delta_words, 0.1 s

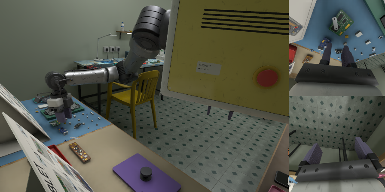R 434 402 843, 0 100 0, 92 0 -40, 94. L -323 412 704, 17 98 -5, 26 0 96, 30. Base. Camera 1310, 3 37 93, 100 -9 0

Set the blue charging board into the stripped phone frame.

R right 0 L right 1 up 1 near 21 tipaway 2 cw 13 tipleft 5 B500500500
